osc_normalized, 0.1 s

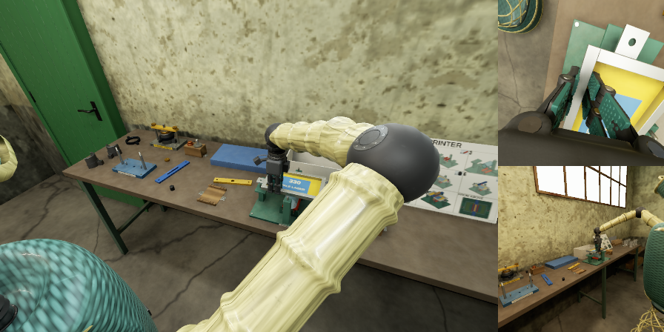R 770 -54 156, -2 0 -100, 98 20 -2, 16. Base. Camera 139 -385 762, 67 48 -57, 56 -83 -4

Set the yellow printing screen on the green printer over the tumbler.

[-0.003, 0.004, -0.030, 0.005, -0.009, 0.000, 1.00, 0.000, 0.000, 0.000]
